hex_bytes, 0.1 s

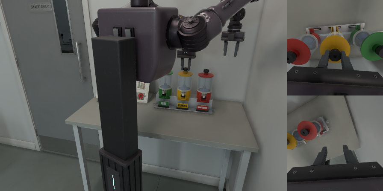R 482 231 1114, 0 100 -1, 81 0 -58, 45. L 268 351 1254, 0 100 0, -91 0 43, 31. Base. Camera 1491, -1 39 92, 100 2 0

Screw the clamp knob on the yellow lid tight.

8008008008008008009828008008007FF804AB2FF8800800800
